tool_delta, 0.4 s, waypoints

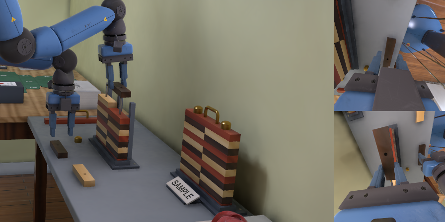R -128 283 1510, 11 99 9, -92 13 -37, 30. L -289 446 1497, 0 100 0, -92 0 -40, 44. Base. Camera 520, 2 23 97, 100 -9 0

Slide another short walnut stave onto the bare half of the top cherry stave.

R502503511500501500471 B500500500
